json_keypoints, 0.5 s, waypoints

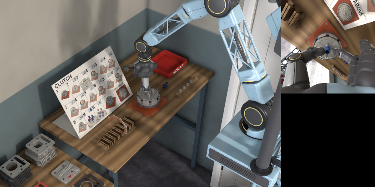R 669 48 110, 0 0 -100, 73 -68 0, 13, tips 0 -21 158, 30 103 172, 0 15 160, -30 104 172. Base. Camera -359 1367 1486, 48 -60 -65, -78 -63 1
{"arm": {"points": [669.1, 47.5, 229.9, 657.6, 58.6, 109.9, 681.3, 36.4, 110.0], "thumb": [0.0, -20.8, 157.5], "index": [30.3, 103.4, 172.4], "middle": [0.0, 15.0, 160.0], "ring": [-30.3, 103.9, 172.4]}, "base": [0.0, 0.0, 0.000]}

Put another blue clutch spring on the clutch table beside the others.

{"arm": {"points": [663.0, -22.5, 243.2, 657.2, -19.1, 122.9, 675.1, -28.1, 123.5], "thumb": [0.0, -17.6, 155.7], "index": [30.3, 94.3, 175.8], "middle": [0.0, 8.2, 157.0], "ring": [-30.3, 98.0, 175.3]}}
